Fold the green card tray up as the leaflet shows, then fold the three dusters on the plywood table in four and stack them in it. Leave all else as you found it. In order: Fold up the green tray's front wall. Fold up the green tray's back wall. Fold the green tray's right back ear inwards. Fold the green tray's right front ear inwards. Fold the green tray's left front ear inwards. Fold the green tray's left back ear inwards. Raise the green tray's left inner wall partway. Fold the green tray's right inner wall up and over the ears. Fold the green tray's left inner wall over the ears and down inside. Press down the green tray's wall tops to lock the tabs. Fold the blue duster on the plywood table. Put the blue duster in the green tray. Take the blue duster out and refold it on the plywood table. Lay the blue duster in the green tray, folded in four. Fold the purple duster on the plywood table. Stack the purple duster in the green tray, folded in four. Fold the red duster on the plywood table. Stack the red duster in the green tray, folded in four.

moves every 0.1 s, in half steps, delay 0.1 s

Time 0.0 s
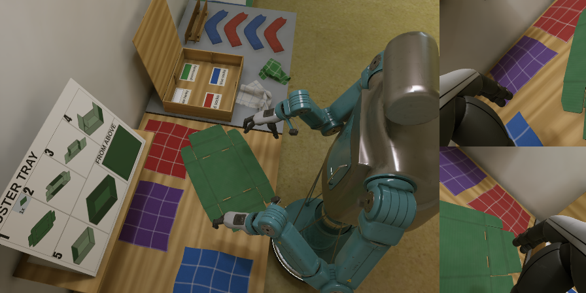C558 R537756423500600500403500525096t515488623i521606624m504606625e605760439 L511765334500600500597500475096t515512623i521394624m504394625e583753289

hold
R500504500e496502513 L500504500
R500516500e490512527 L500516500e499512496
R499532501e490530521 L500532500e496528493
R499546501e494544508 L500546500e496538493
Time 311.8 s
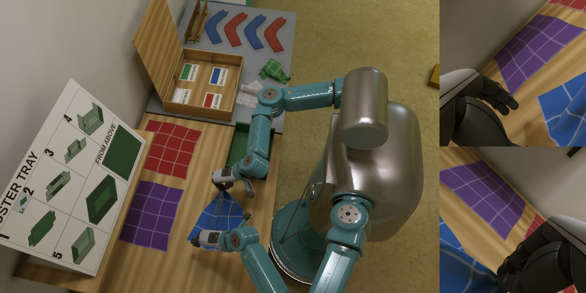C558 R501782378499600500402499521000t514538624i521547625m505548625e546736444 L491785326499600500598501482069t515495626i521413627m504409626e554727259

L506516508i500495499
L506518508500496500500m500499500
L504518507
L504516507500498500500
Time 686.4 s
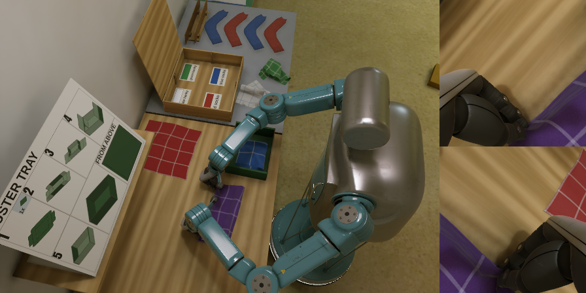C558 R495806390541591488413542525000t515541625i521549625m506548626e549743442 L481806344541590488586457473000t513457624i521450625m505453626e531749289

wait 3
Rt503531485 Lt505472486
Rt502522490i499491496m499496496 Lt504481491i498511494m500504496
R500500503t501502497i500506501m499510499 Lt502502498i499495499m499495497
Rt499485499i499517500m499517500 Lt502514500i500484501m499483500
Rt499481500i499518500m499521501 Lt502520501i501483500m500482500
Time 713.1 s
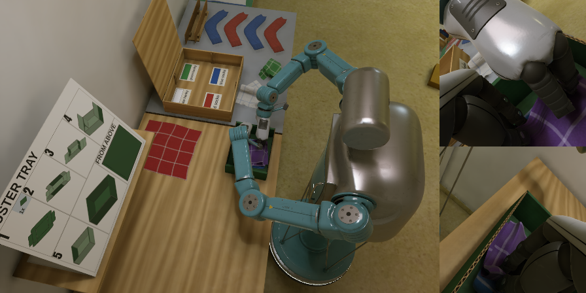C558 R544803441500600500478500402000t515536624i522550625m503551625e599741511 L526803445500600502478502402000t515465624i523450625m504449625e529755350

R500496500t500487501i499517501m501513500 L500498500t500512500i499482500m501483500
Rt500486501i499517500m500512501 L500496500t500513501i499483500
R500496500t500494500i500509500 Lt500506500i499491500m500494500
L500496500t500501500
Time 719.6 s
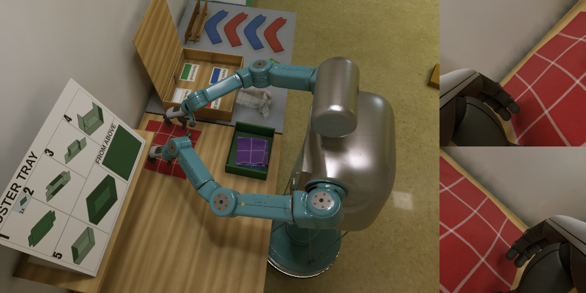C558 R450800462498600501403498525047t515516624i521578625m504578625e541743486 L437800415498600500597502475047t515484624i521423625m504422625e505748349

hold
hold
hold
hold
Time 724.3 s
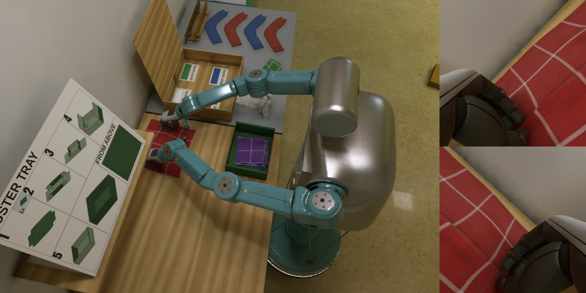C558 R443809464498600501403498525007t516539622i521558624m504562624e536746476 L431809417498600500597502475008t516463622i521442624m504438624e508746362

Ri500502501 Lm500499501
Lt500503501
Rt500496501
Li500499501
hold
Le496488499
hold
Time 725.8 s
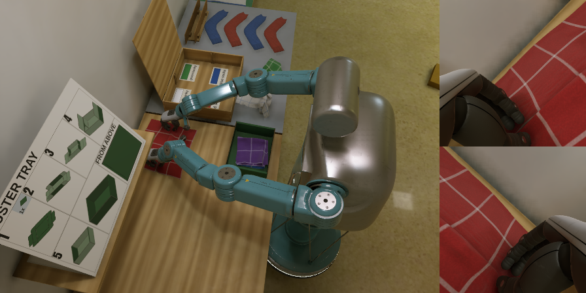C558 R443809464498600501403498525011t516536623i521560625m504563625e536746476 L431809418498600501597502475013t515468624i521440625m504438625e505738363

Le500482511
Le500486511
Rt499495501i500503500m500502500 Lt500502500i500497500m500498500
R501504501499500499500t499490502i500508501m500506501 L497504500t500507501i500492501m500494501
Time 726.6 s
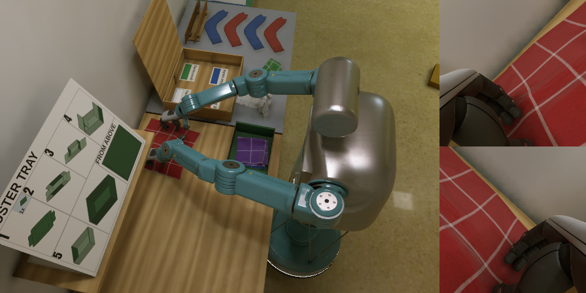C558 R443808463500600500403500525033t515524624i521571625m504572625e536746476 L431809418500600500597500475033t515477624i521430625m504428625e507736367

R501506499499500496500t500491500i500505500 Lt500506500
L500504500500500497500t500501500i501495500e516516518
Rt500499500i500504500 L500504500t500498500i500497500e514512517
Rt500504500i500502500 Le507506510
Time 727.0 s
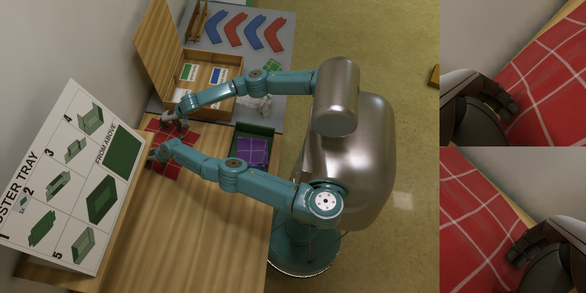C558 R443808463501600500403501525045t515515624i521575625m504574625e536745475 L430809418501600500597499475044t515483624i521423625m504423625e509739370

Rt501509499i500497500m500499500 Li500499500m499500500
R500506500t501514498i500492499m500497499 Li500500501m500501500
Rt501516497i500490499m500495499 Li500501500
Rt500510498i500493499 Lm500502500
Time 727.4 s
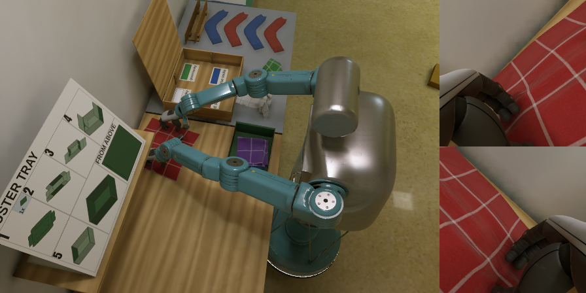C558 R443809463501600500403501525032t516526623i521572624m504573624e536745475 L430808418501600500597499475042t515481624i521424625m504424625e510740372

Rt500502500i500497500m500497500 Li500501500m500502501
Rt500497502
Rt500495502i500501501m500500501
Rt500497501m500499501 Li500501500m499502500
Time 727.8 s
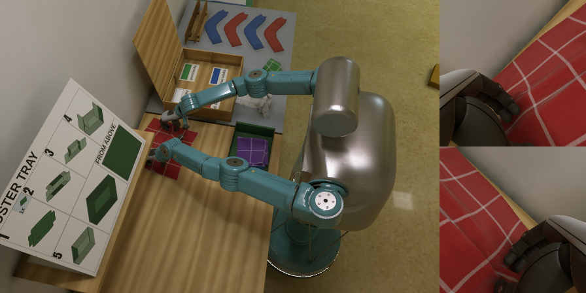C558 R443809463501600499403501525025t516529624i521567624m504569624e536745475 L430808418501600500597499475040t515481624i521425625m504425625e510740372

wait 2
Rt500499500
Rt500498500
L506504500e486488480
L510506499m500501500e476478465
L514506497e473476462
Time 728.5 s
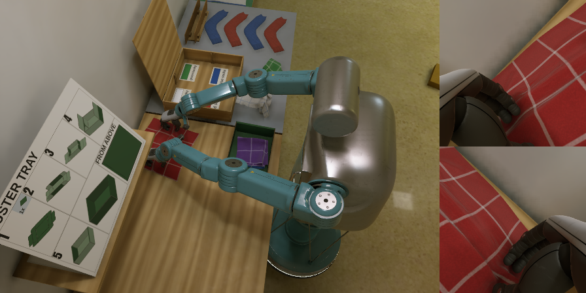C558 R443809463501600500403501525027t516526624i521567625m504568625e536745475 L431808418501600500597499475040t515481624i521426625m504426625e509739370

L516506496e479478468
L516506496e483482472
L516506496e487488476
L517506497499500499500m501500500e493490476
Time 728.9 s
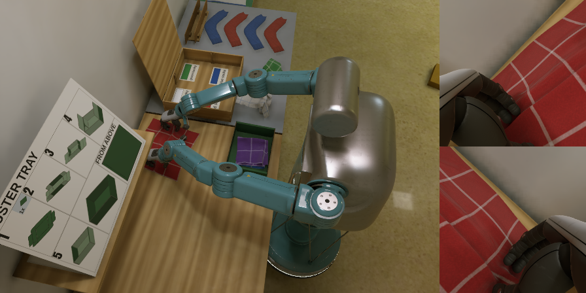C558 R443809463501600500403501525027t515526624i521567625m504568625e536745475 L433809417501600500597499475040t515481624i521426625m504426625e505734363

L517506497e494492477
Ri500502501 L517506497e494494480
L514504497501500499500i501501500e493494482
Lm500500501
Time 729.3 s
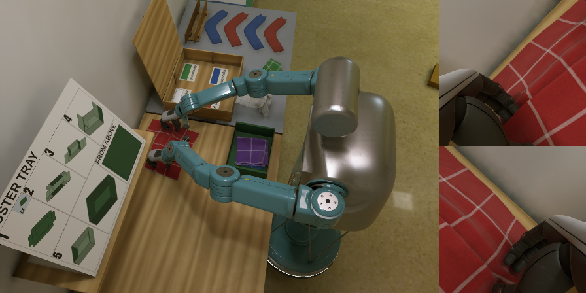C558 R443808463501600500403501525027t515526624i521567625m504568625e536745475 L436809416500600500597500475040t515481624i521425625m505426625e503732359

L504504499
L503504500499500499500
Li499501500
Li499500500m499500500
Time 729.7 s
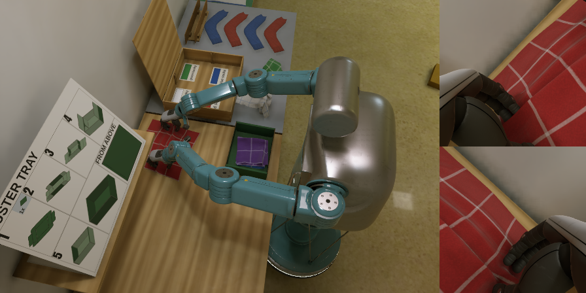C558 R443808463501600499403501525027t515526624i521567625m504568625e536745475 L437808416500600500597500475040t515481624i522426625m505426626e502731357

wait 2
L500500500
L497494500500500500500
L494490500e499504493
R503506500500500500500 L492492503501500501500
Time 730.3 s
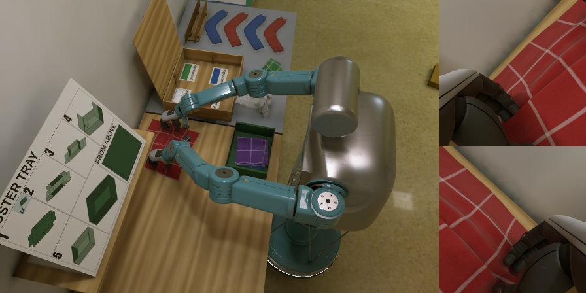C558 R443808463501600499403501525027t515526624i521567625m504568625e536745475 L437808416500600500597500475040t515481624i521426625m504426626e502731357

L489498503
R500506500500500500500 L486500506
R500506500 L487502504
R501506499501500501500 L492504503
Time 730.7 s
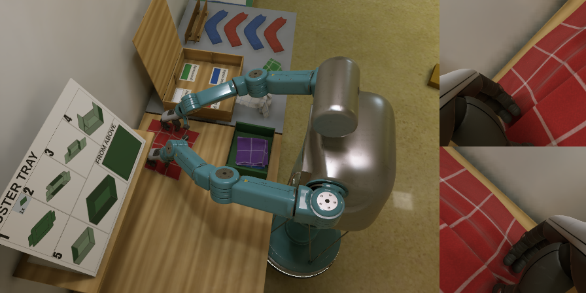C558 R443808463501600499403501525027t515526624i521567625m504568625e536746476 L434807417500600500597500475040t515481624i521426625m504426626e503733358

L496508501
L499514501
R500506500500500500500 L500514500
hold
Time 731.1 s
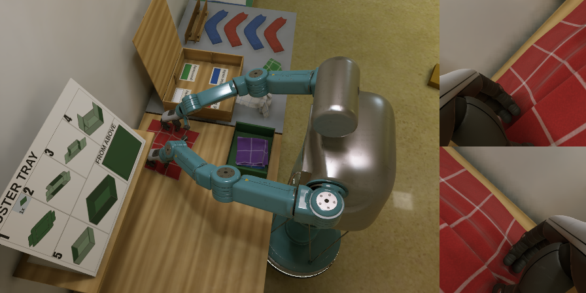C558 R443809463500600500403500525027t515526624i521567625m504568625e536746476 L433809417499600500597501475039t515481624i521426625m504426625e504735360

hold
R503506500t500501500i501500500 Lt500496500i500503500m501504500
R507506499t500510498i500495498m500497499 L500506500499500499500t500495500i500505500m500505500
R507506499t501520495i500488497m500493498
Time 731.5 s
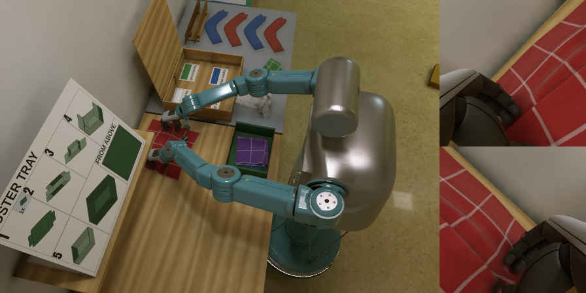C558 R444809463499600500403499525026t516527624i521568625m504568625e537746477 L433809417499600500597501475037t515480624i521427625m504428625e504735361

R507506499t502525491i499484495m501491497 L501506499500500497500t500496500i500505500m500505500
R507504499t502520493i499487496m501492498 L501506499t500496500i500505500m500505500
R507502499i499490497m500494499 Lt500496500m500505500
Rt502511496m500496499 L503506500499500499500t500496500i500505500m500505500
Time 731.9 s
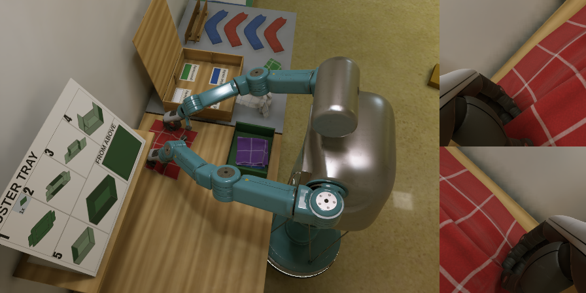C558 R445809463499600500403499525000t516545619i521557622m505560622e538747479 L433809417500600500597500475027t515475624i521433625m504433625e504735361

Rt502512495i500488496m500495499 Lt500496500i500505500m500505500
Rt502513495i500487496m500494499 Lt500496500i500505500m500505500
Rt502514494 Lt500496500i500505500m500505500
Rt502515494i499486495m500494498 Lt500496500i500505500m500505500
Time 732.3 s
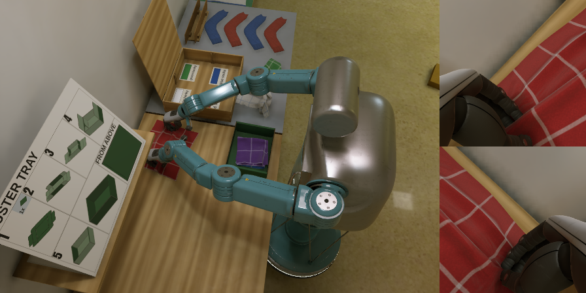C558 R446809463499600500403499525000t516545620i521557624m504557623e538747479 L433809417500600500597500475016t515470624i521439625m504440625e504735361

Rt502516493i499485494m500494498 Lt500495500i500505500m500505500
Rm500494498 Lt500495500i500505500m500505500
Rt502517493m501494498 Lt500495500i500505500m500505500
Ri499484494m501494498 Lt500495500i500505500m500505500
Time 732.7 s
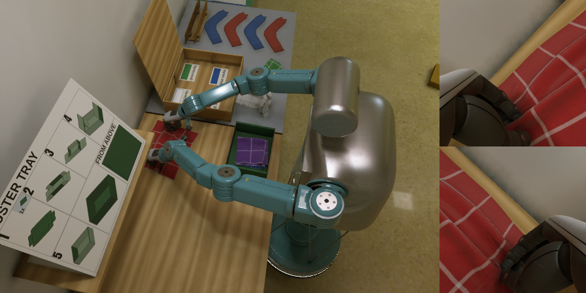C558 R446809463499600500403499525000t516545621i521557624m504555623e538747479 L433808417500600500597500475005t515465624i521444625m504446625e504735361

Rt502517492 Lt500495500i500505500m500505500
Rt502518491i498483493m500493497 Lt500494500i500506499m500505500
Rm500493497 Lt500496499m500503499
Lt501484495i499510496m501506497
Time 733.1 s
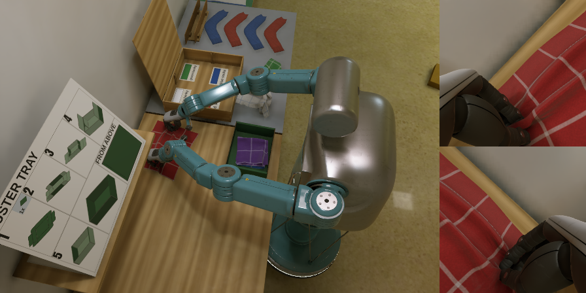C558 R446809463499600500403499525000t516545621i522556625m504554624e538747479 L433808417500600500597500475000t515464626i521448626m504449626e504735361

Lt502473489i498517493m501509495
Rt502519491i499483492 Lt504466485i498521490m501512494
hold
Rm501493497
hold
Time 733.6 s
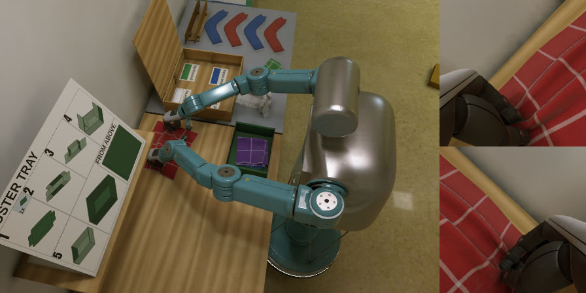C558 R446809463499600500403499525000t517546621i523556625m504554624e538747479 L433808417500600500597500475000t515463625i521450625m502452625e504735361

hold
Ri496483493
R500506497 Li498521490
hold
Ri500482492
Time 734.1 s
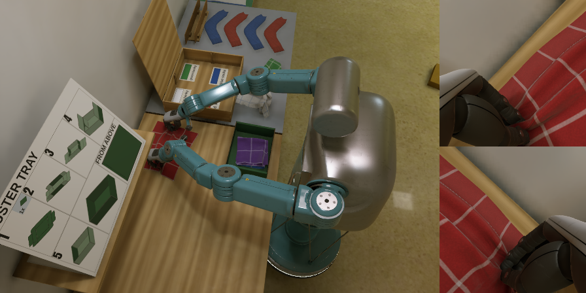C558 R446808463499600500403499525000t515546621i520556625m504554624e538747479 L433808417501600500597500475000t515463625i521450626m502453625e504735361

hold
hold
hold
R500494500 L501496499
R500482500 L501482499500500500500
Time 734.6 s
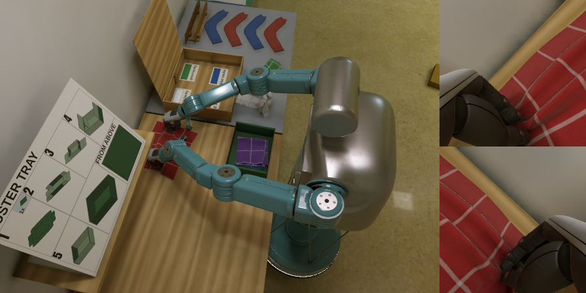C558 R446808463499600500403499525000t516546621i521556625m505554624e538747479 L433808417500600500597500475000t515463625i522451625m502453625e504735361

R500472500 L501472499500500503500t504466485
R500468500m500492497 L501468499
R500468500t503520491 L501472499
R503470500 L501472499
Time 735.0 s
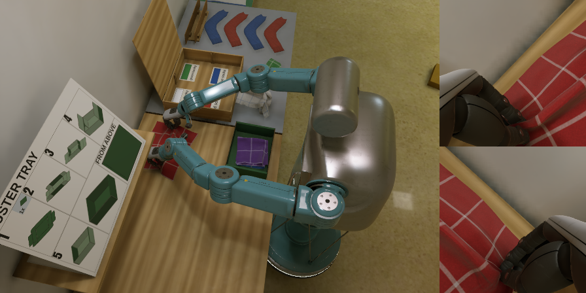C558 R446804463500600500403500525000t515545622i521555625m505553624e538745481 L434803417499600500597501475000t515463625i522451625m502453625e502731358

R504472499t504520490i499483492 L507470499
R507472496499500501500t504520490m501492496e503484517 L510470499
R510472499 L510472496
R513472499t504518491i498487494 L511472497501500501500
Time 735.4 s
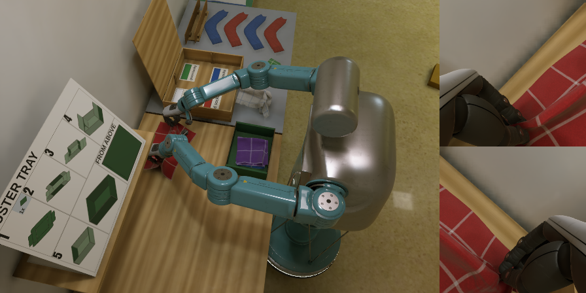C558 R447797462499600500403499525000t514548621i522551623m504554625e538742484 L435797417499600500597501475000t515463625i522451625m502453625e501726355

R511472497 L511472497
R511472497 L513472496
R513472496m500490495 L513474496
R514474497 L514474497
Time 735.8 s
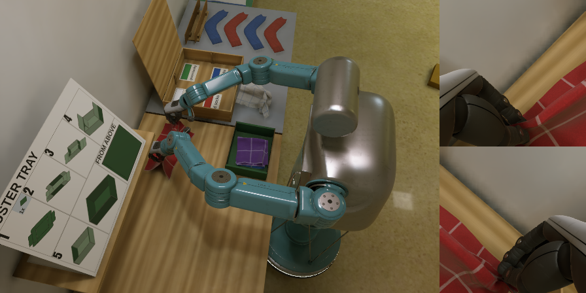C558 R449792462499600500403499525000t515549621i523551624m505554625e540740488 L437792416498600501597502475000t515463625i522451625m502453625e499721350

R514476497 L514474497
R514476497 L514474497
R516474496 L517476497
R517474494500500500500 L517476494
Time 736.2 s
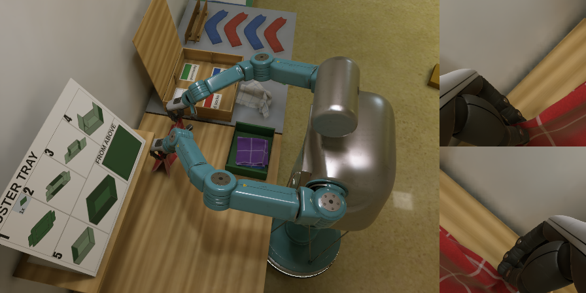C558 R452786461499600500403499525000t514549621i523551624m504554625e541738491 L440786415498600501597502475000t515463625i522451625m502453625e499717347

R518476496 L518478496
R518478496 L518478496
R520478494 L520478494
R521478496 L520476494
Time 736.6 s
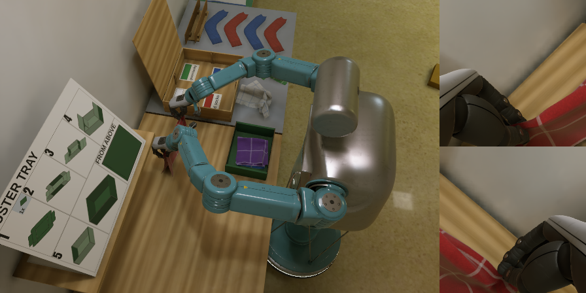C558 R456780460498600500403498525000t514549621i523551624m504554625e542736494 L444781414498600501597502475000t515463625i522451625m502453625e499713343

R521478496 L521478496
R520480494e504486513 L520480494
R513488496 L513488496
L504496499
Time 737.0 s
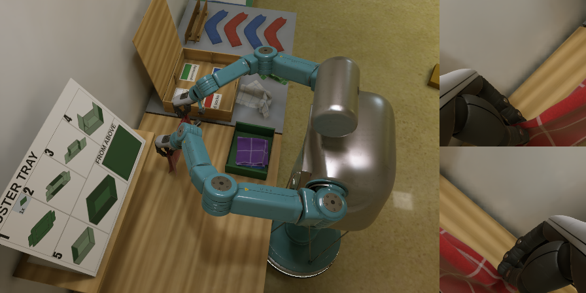C558 R460776459498600500403499525000t514549621i523551624m504554625e544734497 L448776413498600501597502475000t515463625i522451625m502453625e499709340

R500500500
hold
hold
hold
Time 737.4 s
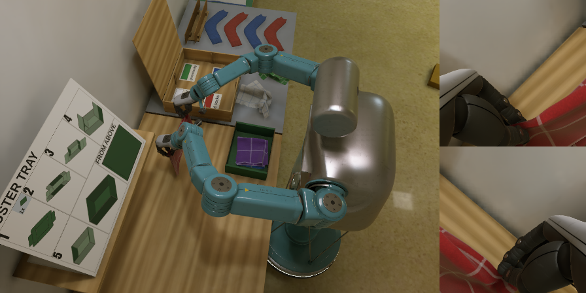C558 R461775459499600500403499525000t514549621i523551624m504554625e544734497 L449775413499600501597502475000t515463625i522451625m502453625e499709340

hold
hold
hold
hold
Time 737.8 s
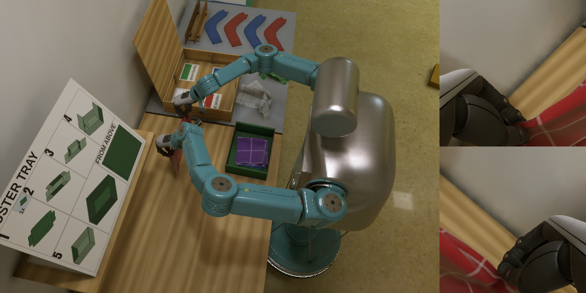C558 R461775459499600500403499525000t514549621i523551624m504554625e544734497 L449775413499600501597501475000t515463625i522451625m502453625e499709340

hold
hold
hold
hold
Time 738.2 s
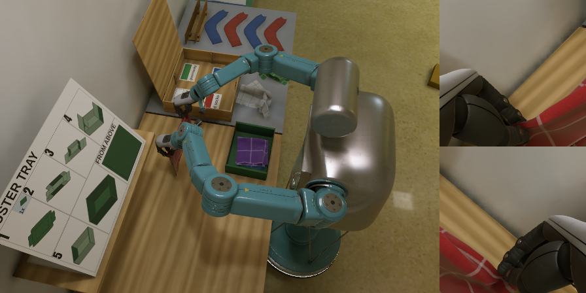C558 R461775459499600500403499525000t514549621i523551624m504554625e544734497 L449775413499600501597501475000t515463625i522451625m502453625e499709340

R500500500501500501500
hold
hold
hold
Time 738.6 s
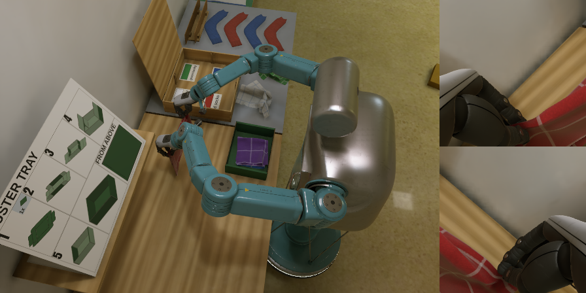C558 R461775459498600500403498525000t514549621i523551624m504554625e544734497 L449775413499600501597501475000t515463625i522451625m502453625e499709340

hold
R483490511 L483488511
R466480523 L468480524
R463480526 L465482527
R473488521 L473490521
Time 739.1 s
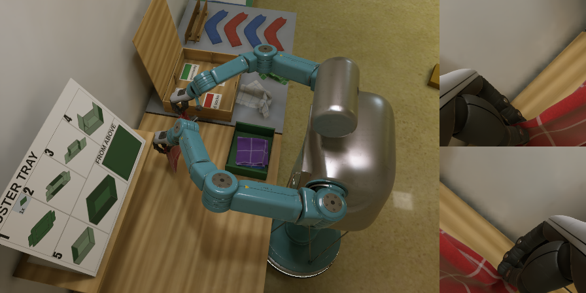C558 R458773461498600500403498525000t514549621i523551624m504554625e543732496 L446773415499600501597501475000t515463625i522451625m502453625e499709343

R484496513 L483496511
R493502507500500500500 L493502507e503496514
R501516501 L501516501e501500504
R511530497 L510528499
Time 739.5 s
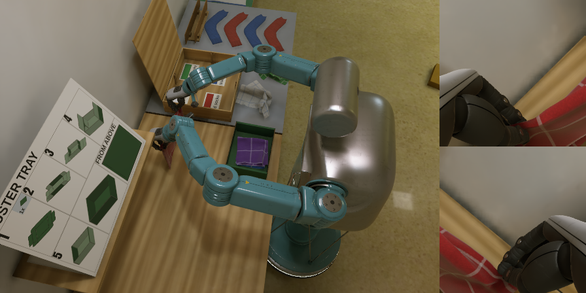C558 R454772464499600500403498525000t514549621i523551624m504554625e542731495 L442772418499600501597501475000t515463625i522451625m502453625e499710348

R518534496 L517534494500500503500
R521530496500500503500 L520528494
R525522494 L527522493
R530518493501500501500 L531518491501500501500
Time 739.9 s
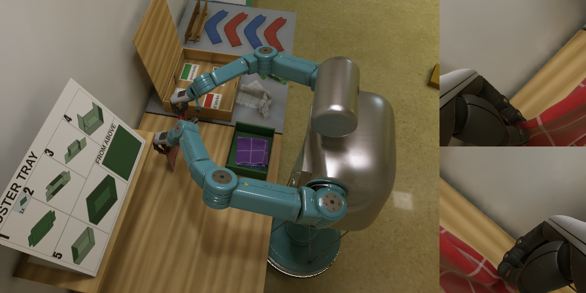C558 R457779463497600500403497525000t514549621i523551624m504554625e544735496 L445779417497600501597503475000t515463625i522451625m502453625e499711346

R533516490501500501500 L533516493500500503500
R534516491500500503500 L533516490500500503500
R533516493500500503500 L533516493500500503500
R528520494501500504500 L530518493500500503500e500496489
